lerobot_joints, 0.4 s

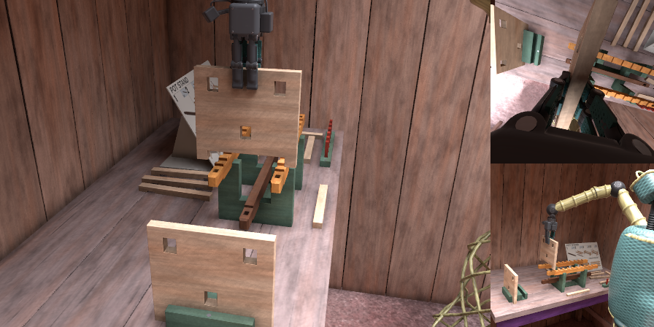R joints 136 14 40 94 -41 -63 61, 767 -24 395, 0 0 -100, -26 -97 0, 20. Torso joints 725. Base. Camera 808 926 621, -4 -92 -40, -100 4 0
{"j1.pos": 136.2, "j2.pos": 14.0, "j3.pos": 40.4, "j4.pos": 93.5, "j5.pos": -41.1, "j6.pos": -62.7, "j7.pos": 61.3, "grip.pos": 18, "t1.pos": 725.1, "forward.pos": 0.0, "left.pos": 0.0, "turn_left.pos": 0.0}

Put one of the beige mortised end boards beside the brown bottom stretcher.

{"j1.pos": 141.2, "j2.pos": 22.8, "j3.pos": 35.8, "j4.pos": 100.7, "j5.pos": -43.7, "j6.pos": -62.8, "j7.pos": 57.8, "grip.pos": 0, "t1.pos": 724.7, "forward.pos": 0.0, "left.pos": 0.0, "turn_left.pos": 0.0}
